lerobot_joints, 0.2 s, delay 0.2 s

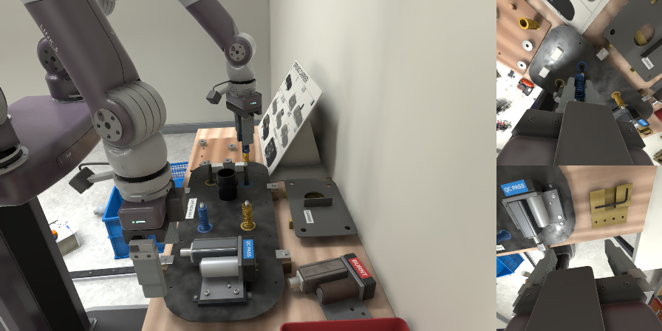R joints 24 23 18 113 -1 26 -24, 376 -333 146, 0 -1 -100, 1 -100 1, 94. L joints -11 37 17 86 -1 40 41, 499 107 137, 0 1 -100, 50 -86 -1, 19. Torso joints 763. Base. Camera 511 -698 497, -1 88 -48, 100 -2 -5
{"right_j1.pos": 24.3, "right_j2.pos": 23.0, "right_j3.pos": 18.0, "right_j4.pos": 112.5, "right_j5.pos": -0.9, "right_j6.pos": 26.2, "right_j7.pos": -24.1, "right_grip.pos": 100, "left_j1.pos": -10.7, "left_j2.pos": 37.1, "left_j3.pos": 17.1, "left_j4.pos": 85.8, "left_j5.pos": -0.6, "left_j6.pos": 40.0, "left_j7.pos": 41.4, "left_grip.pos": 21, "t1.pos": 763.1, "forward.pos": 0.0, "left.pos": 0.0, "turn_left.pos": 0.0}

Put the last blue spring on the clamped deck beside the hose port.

{"right_j1.pos": 24.4, "right_j2.pos": 23.0, "right_j3.pos": 18.0, "right_j4.pos": 112.5, "right_j5.pos": -0.8, "right_j6.pos": 26.2, "right_j7.pos": -24.3, "right_grip.pos": 100, "left_j1.pos": -12.2, "left_j2.pos": 38.3, "left_j3.pos": 17.5, "left_j4.pos": 85.2, "left_j5.pos": 0.1, "left_j6.pos": 39.0, "left_j7.pos": 42.4, "left_grip.pos": 0, "t1.pos": 763.1, "forward.pos": 0.1, "left.pos": -0.2, "turn_left.pos": 0.0}
